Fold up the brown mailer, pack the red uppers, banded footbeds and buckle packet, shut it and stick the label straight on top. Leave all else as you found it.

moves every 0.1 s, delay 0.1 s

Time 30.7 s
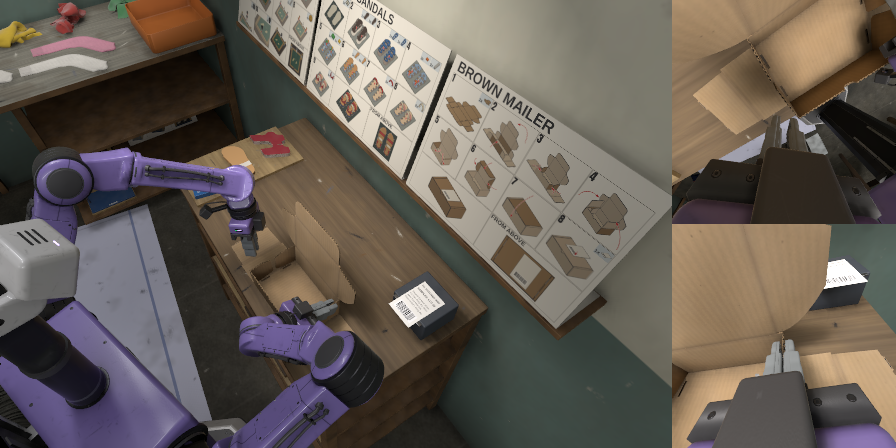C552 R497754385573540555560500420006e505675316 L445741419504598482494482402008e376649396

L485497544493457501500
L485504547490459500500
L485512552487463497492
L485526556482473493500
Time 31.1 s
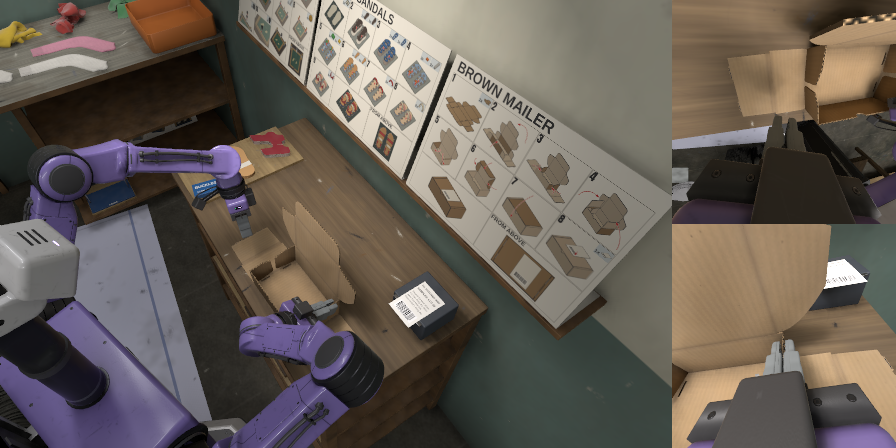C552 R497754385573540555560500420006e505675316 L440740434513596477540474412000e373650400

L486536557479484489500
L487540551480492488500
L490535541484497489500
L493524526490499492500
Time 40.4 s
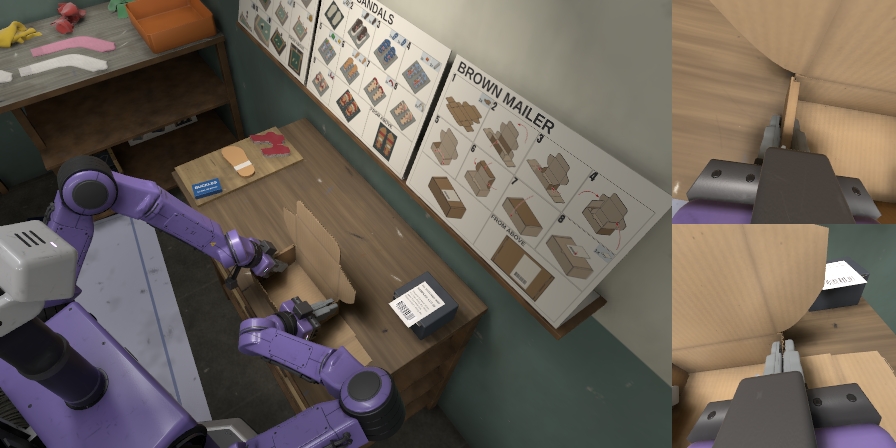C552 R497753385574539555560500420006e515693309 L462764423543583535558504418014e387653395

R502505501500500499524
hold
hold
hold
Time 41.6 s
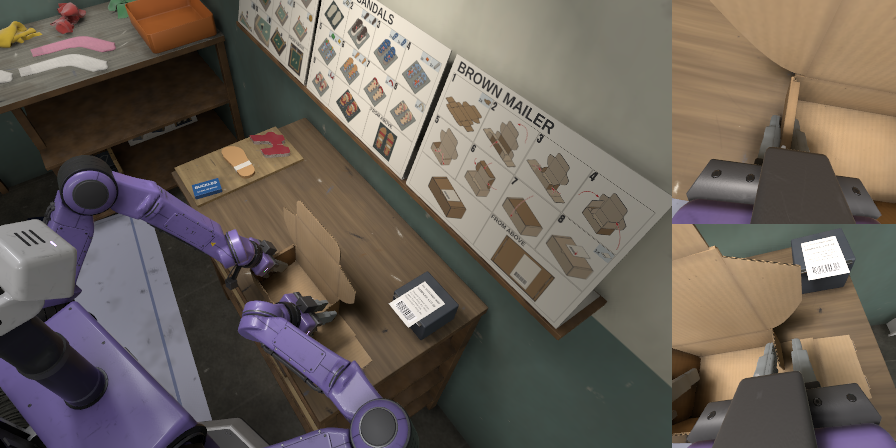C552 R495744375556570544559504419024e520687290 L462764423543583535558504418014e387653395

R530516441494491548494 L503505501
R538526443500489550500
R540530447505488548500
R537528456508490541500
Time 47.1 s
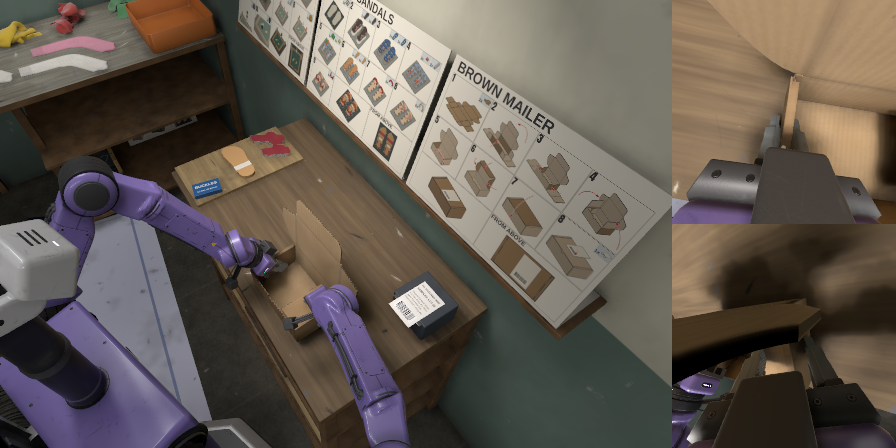C552 R487756383480588542551546428056e522692281 L462764423543583535558504419014e387653394

R508510500496506477492
R508509499496506476500
R509509499496505475491
R510508498495504474500
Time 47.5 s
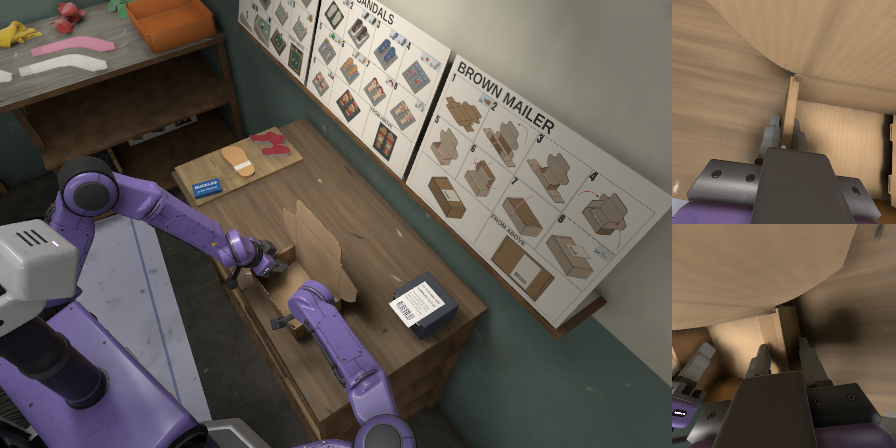C552 R488759383506592538555529422042e520685289 L462764423543583535558504419014e388653394

R510508498494503474494e484481536
R509508498494502473500e481483539
R508508499494501474500e479486540
R509507498494500481500
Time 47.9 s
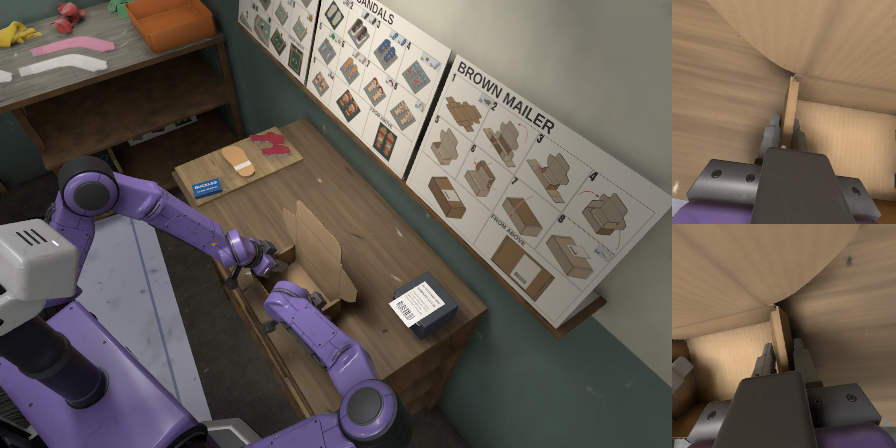C552 R491760382537587532558505419028e513677303 L462764423543583535558504419014e388653393

R509506496495500489493
R509505495
R508505495497501497490 L501505502503500501500
R507506497497501498490
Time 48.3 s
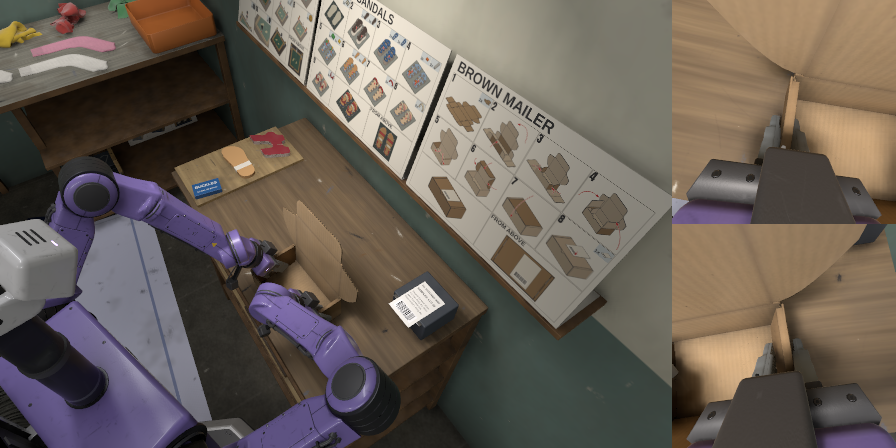C552 R491760382546583531559497419026e511676306 L462764423543583535558504419014e388653393

R506507498496502498490
R506512498
R505518498
R505523499
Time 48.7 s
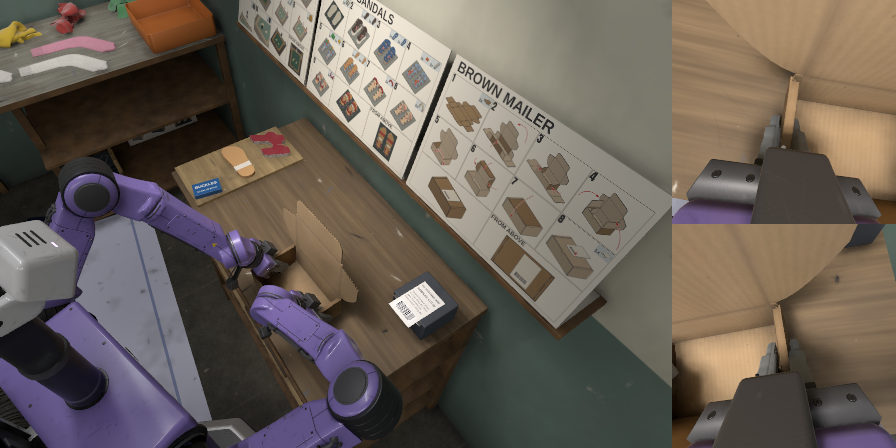C552 R492760381546583532559498419018e511676305 L462764423543583535558504419014e388653393

R505527499
R505527499 L501508502
R504521500496501499493 L502511502
R502501503500500500500 L502502502500500500500
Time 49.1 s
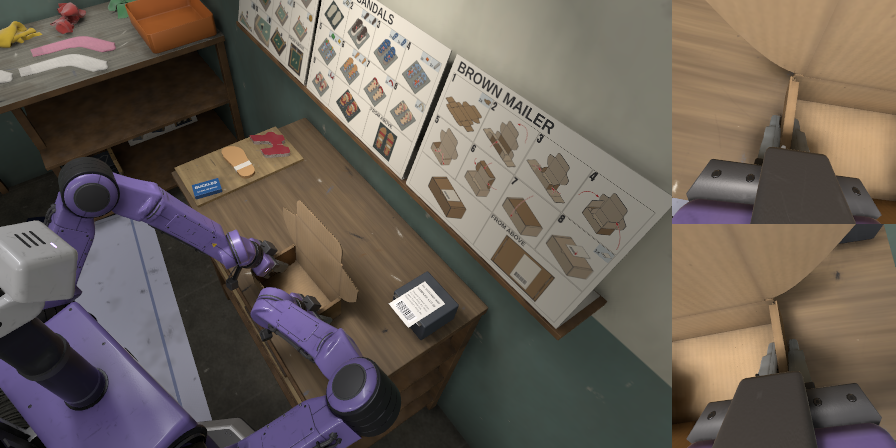C552 R492763381547583531558497419016e511676306 L462764423543583535558504419014e388653393

hold
R501501503
hold
hold
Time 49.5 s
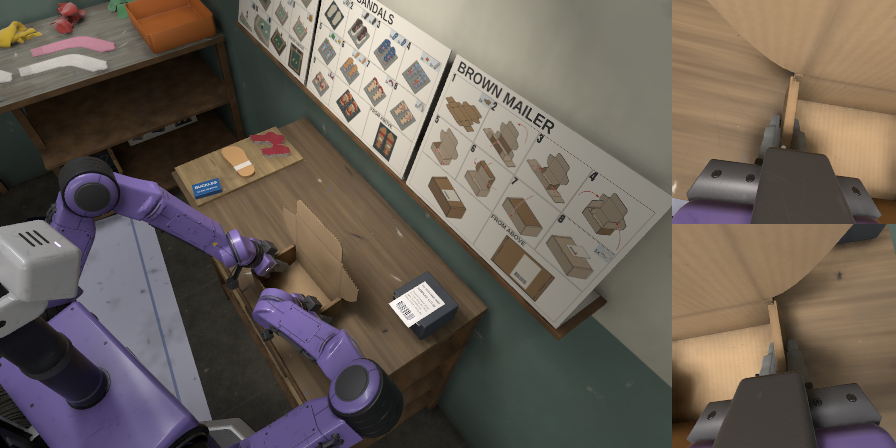C552 R492763381546583532559498419014e511677305 L462764423543584534559503419014e387653393

R501498499496502497500
R502496498493503496504
R502496498493503496500
hold
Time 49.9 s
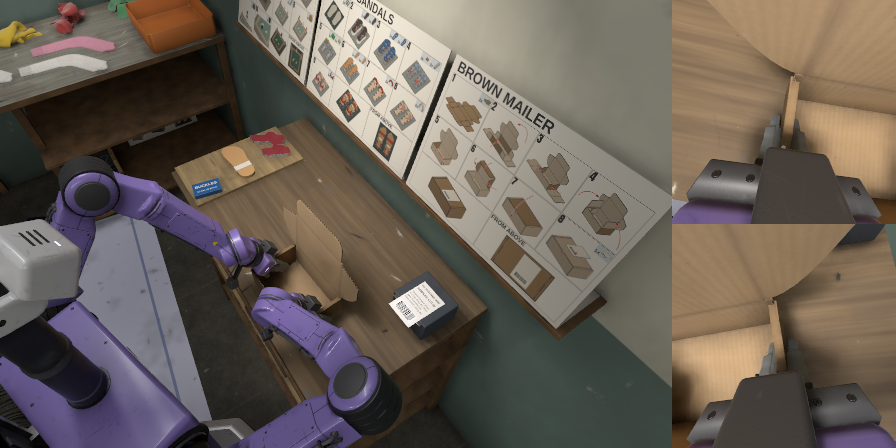C552 R492762381548583530559496419014e510676306 L462764423543584533558502419014e387653394

R502500498496502498500
hold
R502505499
R502510499
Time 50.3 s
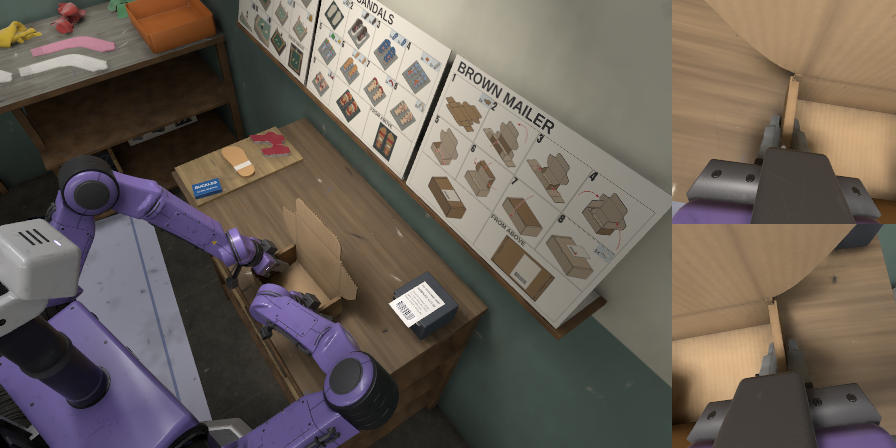C552 R493762381549583528558493419014e509675307 L462764423544584533558502419014e387653394

R502513499
R501513500496502498500 L500502502
R501512500
R501514500
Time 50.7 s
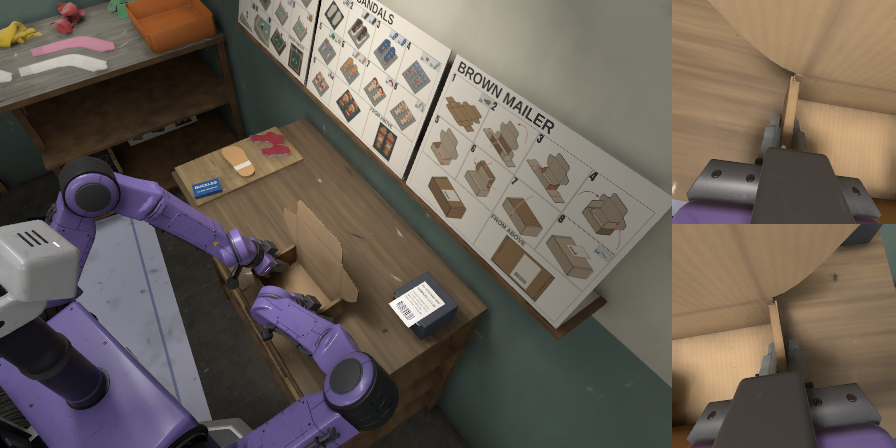C552 R493763381549583528558493419015e510675308 L462764423543584534558503419014e388653393

Re498508511
hold
hold
hold
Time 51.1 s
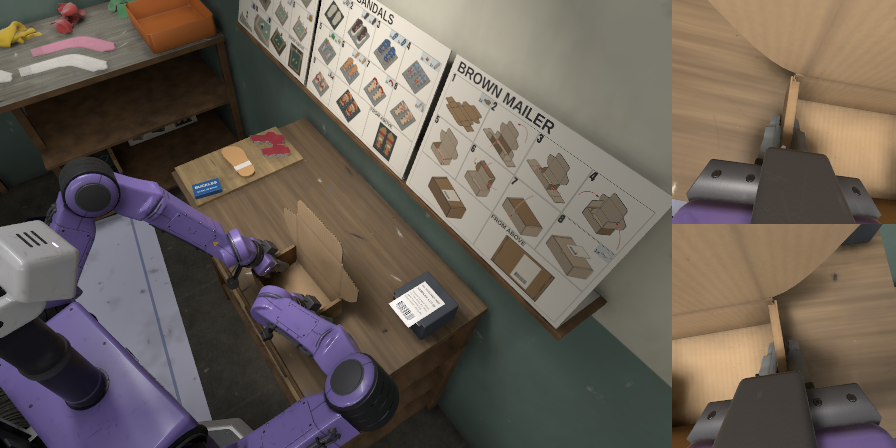C552 R493763381549583528558493419015e510676308 L462764423543584534558503419014e388653393

hold
R501513500497502498510 L500505502
L500508502
R502510501 L500511502
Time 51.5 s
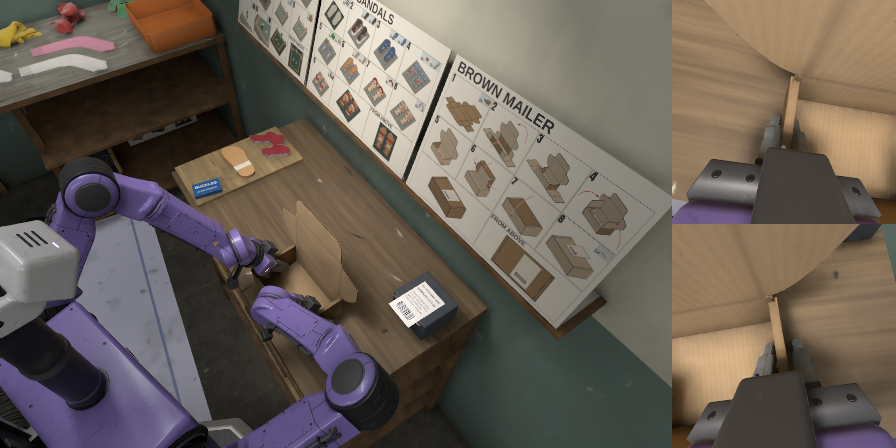C552 R492764381549583526558492419025e510677308 L462764423543584534558503419014e388653393

R502509502500501499500 L500512503
L500513503
R502509502501501498491 L500513502
hold
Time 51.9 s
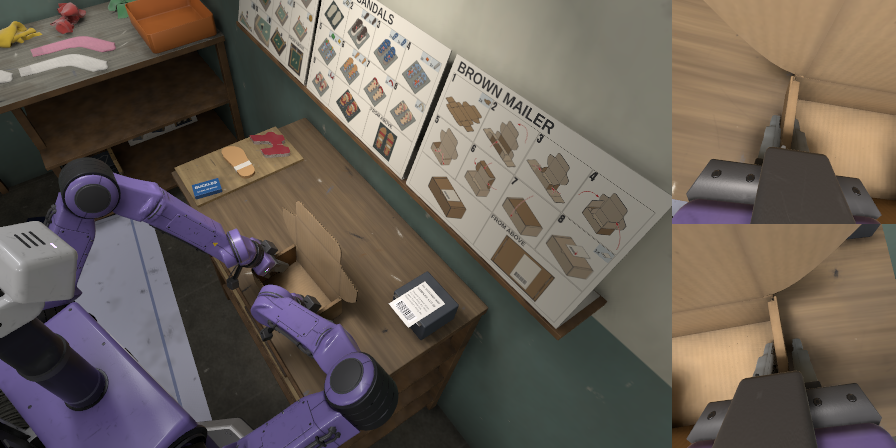C552 R492764380548584526558492419021e510677309 L462764423543584534558503419014e388653393

hold
hold
R502509502
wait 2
R502509502500500498523 L500512503501500501526
hold
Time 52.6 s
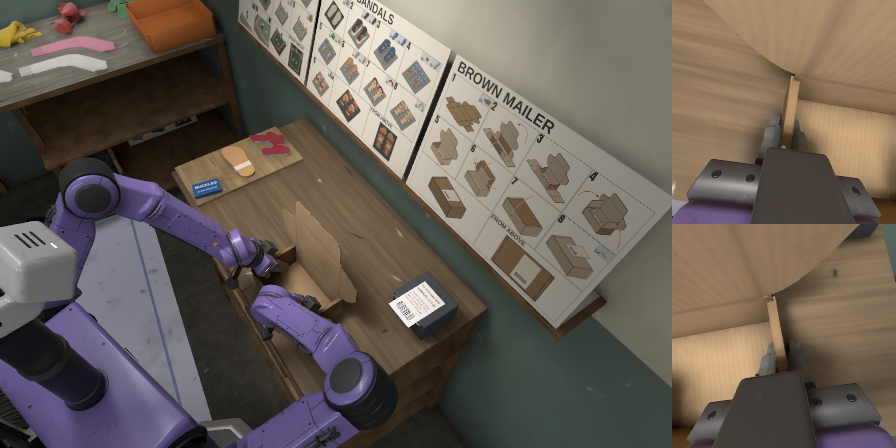C552 R492764380548584526557492418017e510677309 L462764423543584534558503419014e389653393

hold
hold
hold
hold
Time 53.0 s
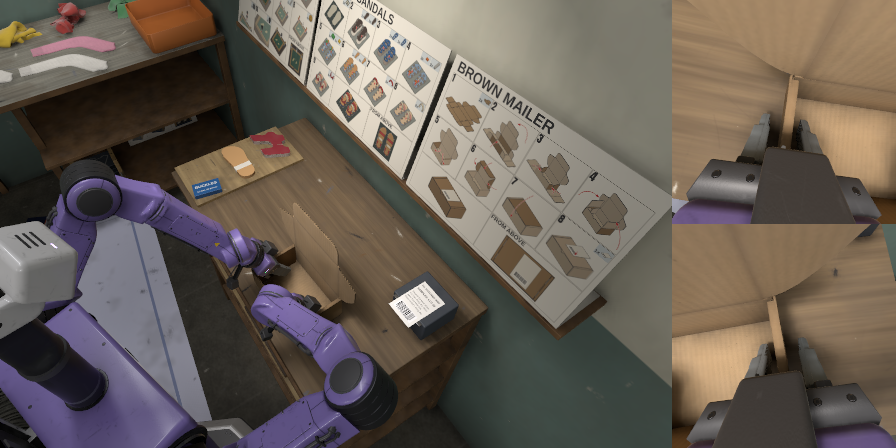C552 R492765380548584525557491419040e510677309 L462765423542585533557504418040e390653391

R502506502 L501508503501499498500
R502500503 L501502503
R502493503 L501495502
R502486503 L501488502
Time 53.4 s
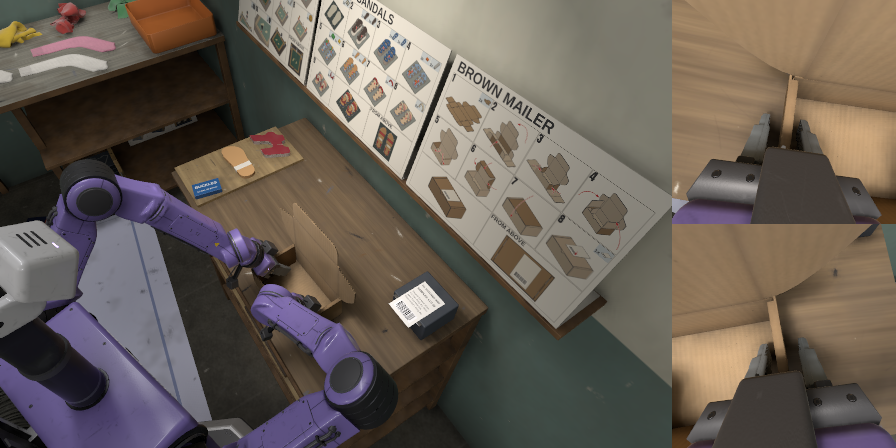C552 R492764380548584525557491419040e510677309 L462765423541585534557504418040e390652391

R501484502 L502484502
R499487500
hold
R500499499 L502498500
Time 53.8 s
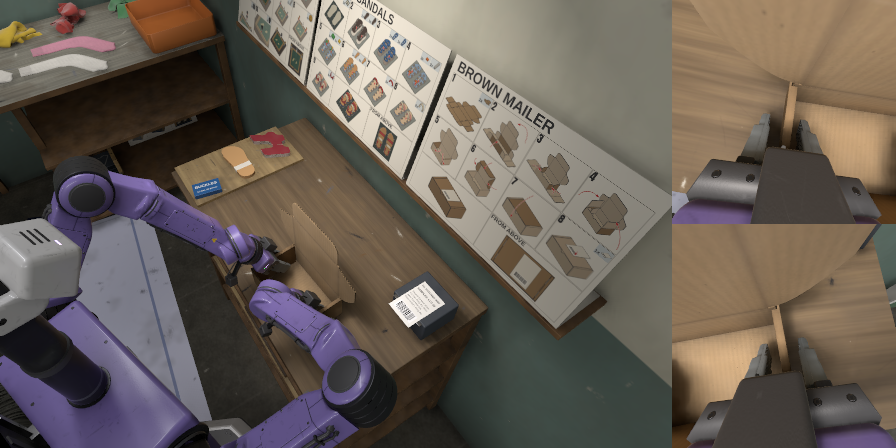C552 R493760381550583526557491418040e509674308 L462761423542584534558504419040e387651391

R501501500
hold
hold
hold
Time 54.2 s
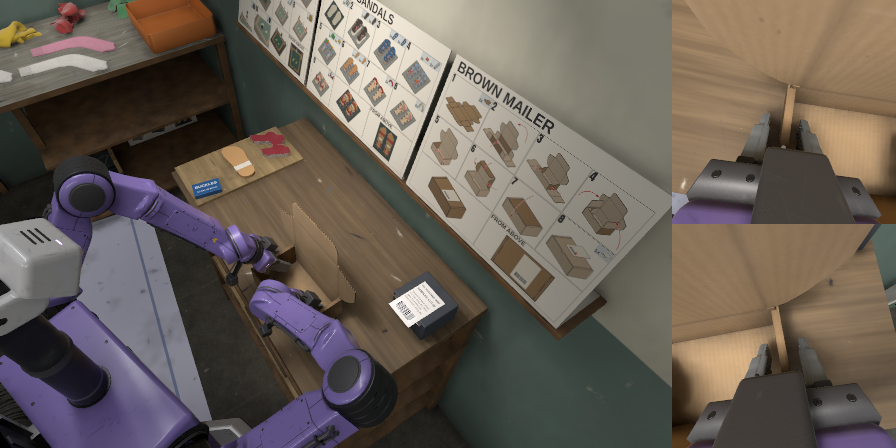C552 R493760381550583526557491418040e509673308 L463761424543584535558504419040e387650391

R499500500 L499500500
R499500499 L499500500
hold
L499499499
R499500499
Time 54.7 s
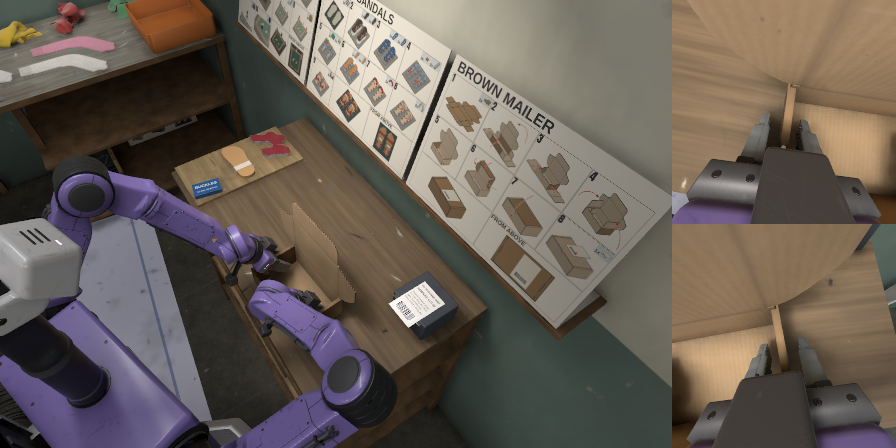C552 R493760381550583526557491418040e509673307 L462760423543584535558504419040e387650391

hold
hold
hold
R500498500 L500498500
R500493500e501495500 L500493500e502493498
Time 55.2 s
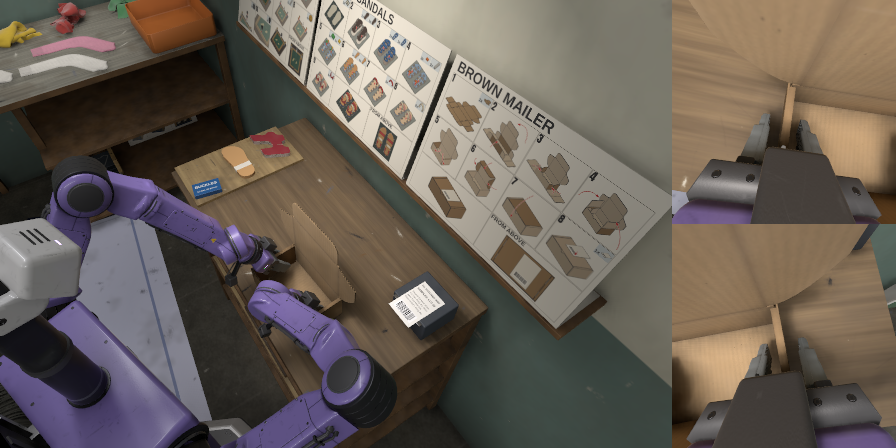C552 R492760380550583526557491418040e509673307 L462760423543584535558504419040e386650390

R500486500e501488500 L500486500e502486499
R500479500e501480501 L500479500e502478499
R500472500e500473500 L500472500e500473500
R500466500e499468498 L500466500e497469499
